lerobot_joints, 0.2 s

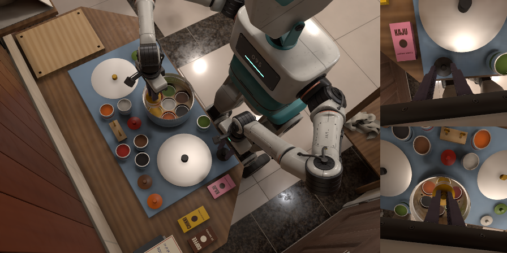R joints 106 39 -96 102 -77 91 -118, 451 -166 167, 0 1 -100, 0 -100 -1, 14. L joints 121 32 -129 135 -92 58 -84, 325 139 56, 10 0 -99, 0 -100 0, 36. Torso joints 341. Base. Camera 711 334 1259, -26 -27 -93, -82 57 6
{"right_j1.pos": 106.0, "right_j2.pos": 39.3, "right_j3.pos": -96.1, "right_j4.pos": 101.8, "right_j5.pos": -76.8, "right_j6.pos": 91.4, "right_j7.pos": -117.7, "right_grip.pos": 11, "left_j1.pos": 120.5, "left_j2.pos": 32.3, "left_j3.pos": -128.8, "left_j4.pos": 134.8, "left_j5.pos": -91.8, "left_j6.pos": 58.1, "left_j7.pos": -84.2, "left_grip.pos": 28, "t1.pos": 341.2, "forward.pos": 0.0, "left.pos": 0.0, "turn_left.pos": 0.0}

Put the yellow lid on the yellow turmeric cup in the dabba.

{"right_j1.pos": 105.7, "right_j2.pos": 39.4, "right_j3.pos": -96.2, "right_j4.pos": 101.9, "right_j5.pos": -77.1, "right_j6.pos": 91.1, "right_j7.pos": -117.7, "right_grip.pos": 0, "left_j1.pos": 120.5, "left_j2.pos": 32.2, "left_j3.pos": -128.8, "left_j4.pos": 134.8, "left_j5.pos": -91.7, "left_j6.pos": 58.2, "left_j7.pos": -84.3, "left_grip.pos": 28, "t1.pos": 341.2, "forward.pos": 0.2, "left.pos": -0.1, "turn_left.pos": 0.0}
